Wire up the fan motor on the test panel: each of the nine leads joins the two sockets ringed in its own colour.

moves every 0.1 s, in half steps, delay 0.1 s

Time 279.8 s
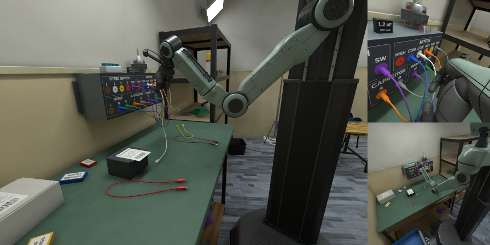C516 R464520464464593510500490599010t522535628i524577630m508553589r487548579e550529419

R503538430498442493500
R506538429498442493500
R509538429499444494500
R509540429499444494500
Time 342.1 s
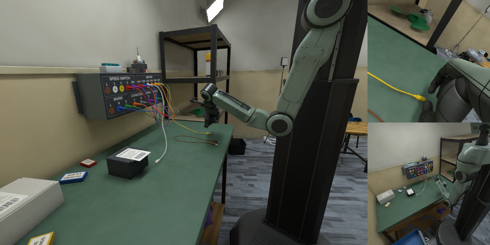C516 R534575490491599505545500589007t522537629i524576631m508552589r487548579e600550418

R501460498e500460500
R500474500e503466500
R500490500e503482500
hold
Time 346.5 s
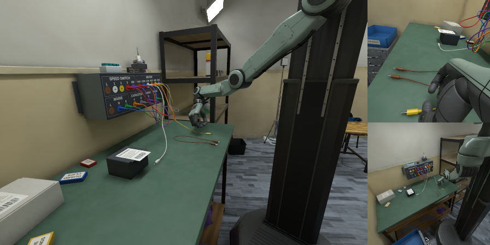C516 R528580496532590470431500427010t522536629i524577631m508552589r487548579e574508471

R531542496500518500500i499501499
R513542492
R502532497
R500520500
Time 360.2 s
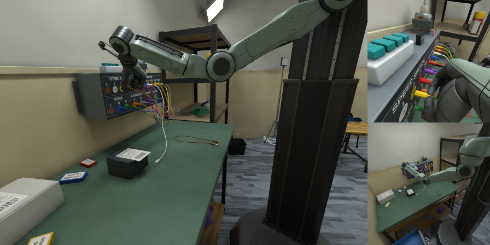C516 R433515447459588524540493591000t522546628i525564630m508552583r487549574e530493405

Rm500500496r500501497
hold
R497498500m500500496r500501497
R494498501
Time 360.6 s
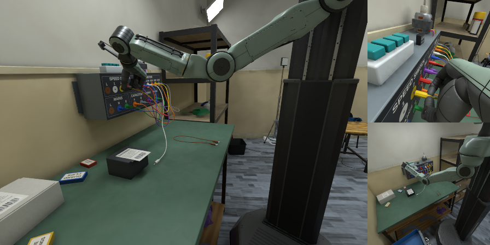C516 R433515447459588524540493591000t522546628i525564630m508552579r487550571e530493405

R490498503
R486500505500498500500m500502499r500501498
R484500505
R480500507
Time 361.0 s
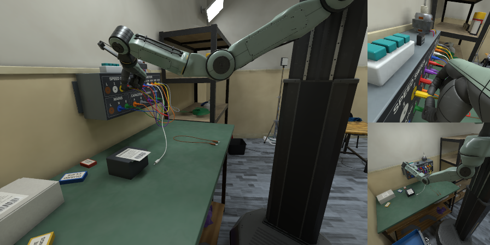C516 R433515447460588524540493591000t521546627i525565630m508553576r487551568e529492405

R477500507
R471500508
R468500509
R490508503500500500500
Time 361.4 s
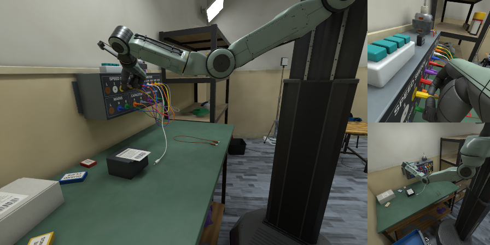C516 R432515447459588524540493591000t520547627i525565630m508554576r487551567e529490406

hold
hold
hold
hold
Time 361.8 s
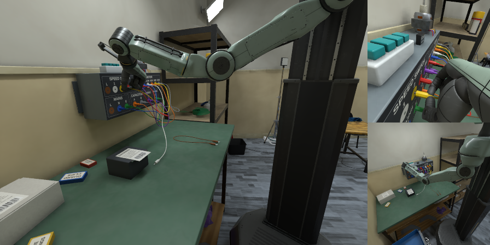C516 R433515447459588525541493591000t521547627i525565630m508554576r487551567e530492405

hold
R494502501
R501502498
hold
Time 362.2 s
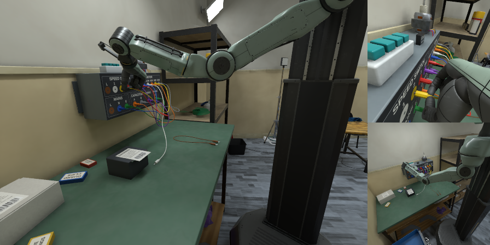C516 R433515447459588525541493591000t521547627i525564630m508554576r487551567e530492405

hold
R500500500
hold
hold
R502504501t503516491i503485490m500500502r500499503
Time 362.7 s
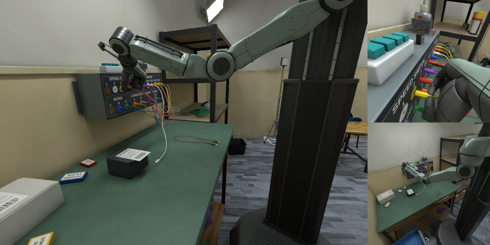C516 R433516447460588525541493591000t521547627i525564630m508554576r487551567e530492405

R503508502t502502498i501499497m500499504r500499506
Rt501493501i499509500m500499511r500497511
R502504501t501491502i498511501m500500509r500498509
R500496500t500492502i498511502m500500507r500499506
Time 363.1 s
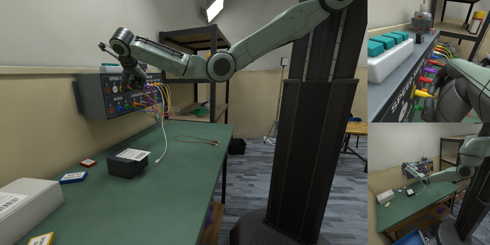C516 R433516447459588525540493591000t522543627i525567628m508553583r487549575e530493405

R499490502i498510503r500500503
R500494503t500499500i498508502m500500502
R505502504t500501500i498507502m500500502
hold
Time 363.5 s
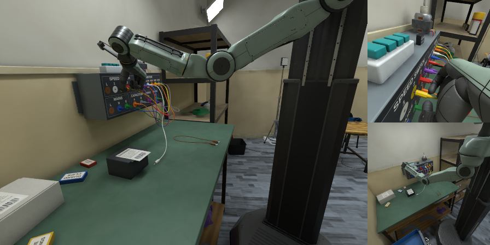C516 R433515446459588525540493591008t522537629i524575630m508553588r487548580e530492405

R502504504498500499500i499505502m500499501
Rt500502500i499502501
Rt500505500i500497501
Rt500504500i501496500
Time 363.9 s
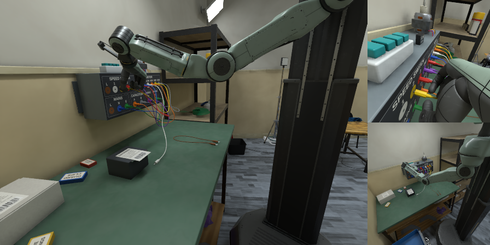C516 R433515446460588525540493591006t522539629i523576630m508552589r487548580e530493405

Ri501496500
Rt500502500i501495500
hold
Rt500502500i500496501
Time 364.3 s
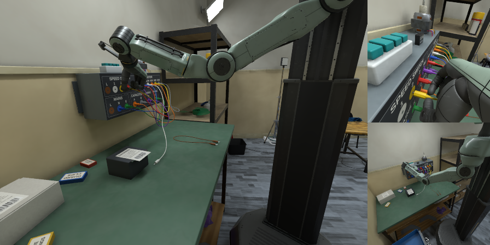C516 R434515447460588525540493591000t522543629i525570630m508552589r487548580e530493405

Rt500499500i500495500
Ri500495500
Ri501495500
Rt500501499i500499499
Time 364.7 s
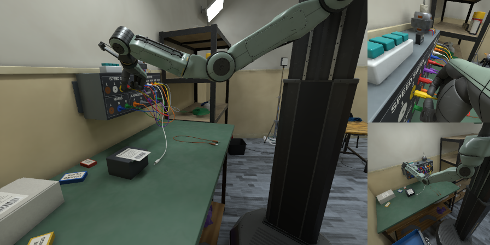C516 R433516447460588524540493591000t522542629i525565631m508552589r487548580e530493405

Rt501510495i502493495m500500498r500500498
Rt502517492i503487491m500499496r500500496
Rt502518491i503484490
Rt502517491m500500496r500500496
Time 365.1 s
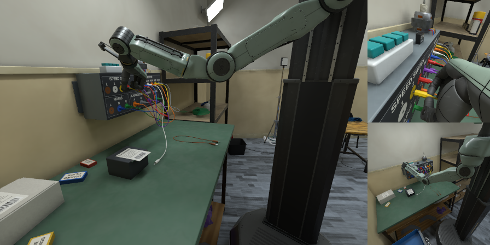C516 R433516447460588524540493591000t523545627i525564629m508552587r487549577e530493405

Rm500500496r500500497
Rt502516492i503484490m500500496r500500497
Rt502513493i502487492m500500496r500500497
Rt503516491i503485490m500500496r500501497
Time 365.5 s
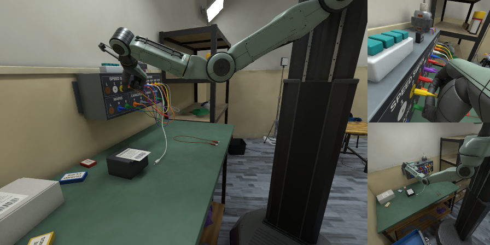C516 R434516447460588524540493591000t522549627i526561629m508552582r487549573e530493405

Rt504519489i504482487m500500496r500501497
Rt504521487i504480485r500501497
Rt505522487i505479485m500501498r500501497
Rm500501498
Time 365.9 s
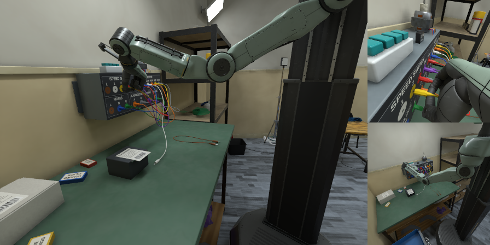C516 R433516447460588524540493591000t521549627i526561630m509552578r487550570e530493405

Rt505520488i505481486m500501499
Rt503509494i502492493m500500502r500499504
Rt501495500i499507499m500499509r500498509
Rt501489502i498513501m500499507r500498510
Rt501487502i498514501
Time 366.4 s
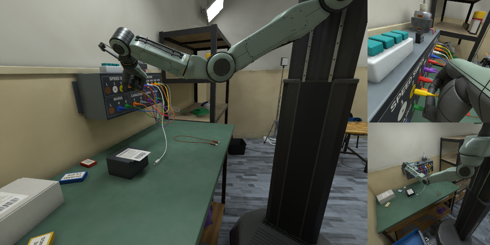C516 R433516447460588524540493591000t521549627i525562629m509552579r487549572e530493405

Rt501489502i498511502m499500504r500500504
Rt501496500i499508501
Rt501500500i499507501
R502502504497500500500t500502500m500500503
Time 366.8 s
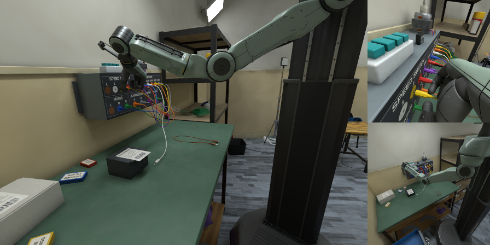C516 R433515446460588524540493591008t522536629i524574630m508552586r487548580e530493405

R502498504492500501500m500501503
R501496506486498502500i499504502
R499494504483498502500
R499494504486498502500i500502502
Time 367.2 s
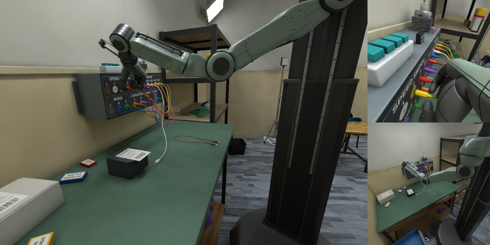C516 R433514446459589519540498592007t522538629i524576630m508552589r487548580e530492406

R499498504492500501500
Ri500501501
Ri500501501
Ri500500501
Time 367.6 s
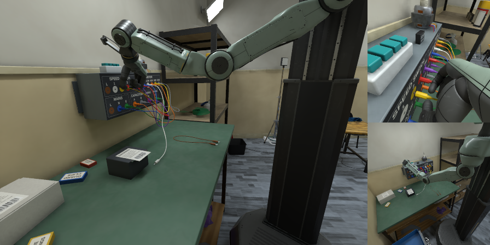C516 R433513446457589514540505592008t522538629i523577631m508553590r487548580e529492408

hold
Ri500499500
hold
Rt500501500i501497500
R499506502t500500499i501497499
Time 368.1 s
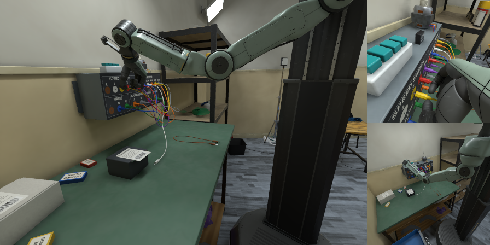C516 R433513446457589514540505592007t522538629i523576631m508553590r487548580e529492408

R500508503t501507497i502491496m500500497r500500498
R500510503t502515493i503485492m500499496r500500496
Rt502517492i503485492
R500502500t499498502i498505503m500500502r500500502
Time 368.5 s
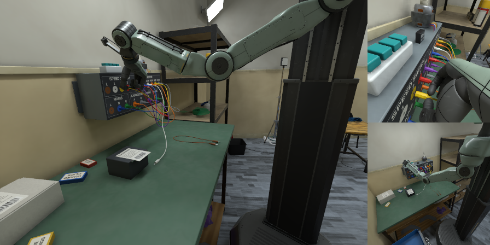C516 R433514446458590514540505592000t523543627i525568628m508552587r487548578e530492408

Rt499497502i498506503
Ri497507503
Ri497506502
Ri498506502
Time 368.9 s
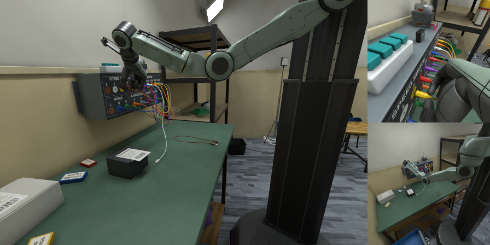C516 R433514446458589514540505592001t522541629i525570630m508552589r487548580e530492408

Rt500503500i499501501
Rt500507500i500496501
R503502502i501495500
Ri501495500
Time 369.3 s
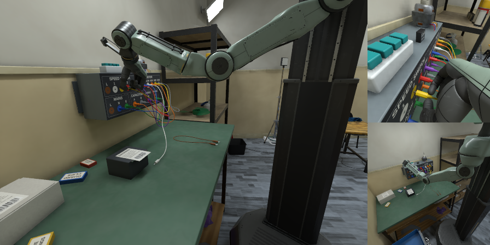C516 R433514446458590514540505592000t522543629i524571631m508552589r487548580e530492408

Rt500499499
Rt501507495i501492495m500500499r500500498
Rt502517489i503483489m500500496r500500496
Rt504525484i505477484
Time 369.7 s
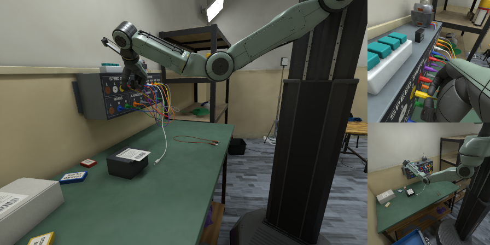C516 R433515446458590514540505592000t522545629i525567631m508552589r487548580e530493408

Rt504523486i505480487m500500496r500500496
R500498500t504521487m500500496r500500497
Ri504481488m500500496r500500497
Rt503518490i503484491m500500496r500500497
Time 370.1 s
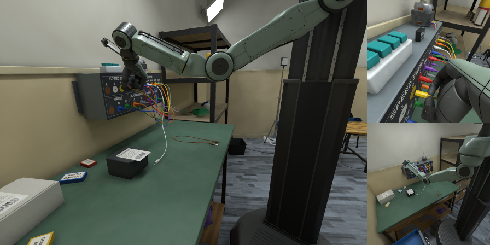C516 R433515446458590513540505592000t522547628i525565629m508553584r487548575e530492408

Rt503514492i503487493m500500496r500501497
Rt502511495i502490495r500501497
Rm500500497r500501497
Rm500501497r500501497
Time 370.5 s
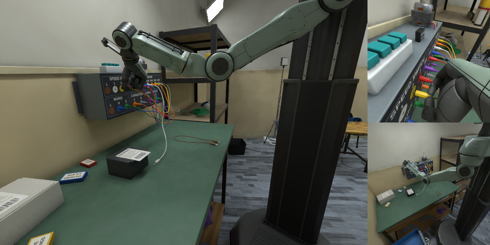C516 R433515446458590513540505592000t522546628i525566630m508553579r487549571e530492408

Rt502513493i502488493
R498498499t503515492i502486492m500501498r500501498
Rt503518490i503484490r500502499
Rt503520488i503482488
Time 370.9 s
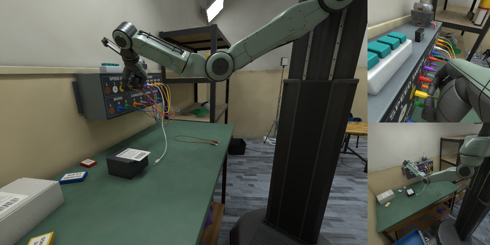C516 R433515446458590513540505592000t522546629i525566630m508554576r487550568e530492408

Rt504520488
R498500499t503516491i503485491m500501498r499501498
R494500501t503514493i503487493m500501499r499501499
R489498502t503516491i503485491
